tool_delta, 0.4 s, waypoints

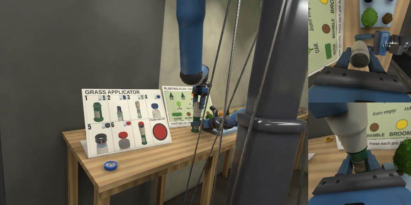R 290 322 1119, -61 31 73, 77 0 64, 43. L 294 205 1114, 0 100 0, 43 0 -90, 52. Base. Camera 372, 1 18 98, 100 -7 0

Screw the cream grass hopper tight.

R500500500500500500491 L500500500500500605490 B500500500
